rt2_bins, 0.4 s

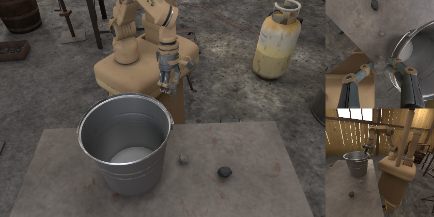R 192 362 1082, 10 14 -99, 99 8 11, 24, tips 0 -20 123, 10 19 123, -10 19 124. Camera 683 772 1642, -51 -47 -71, -65 76 -4

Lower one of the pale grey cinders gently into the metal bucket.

0 193 91 143 116 128 99 232 128 128 128 128 128 128 128 128 128
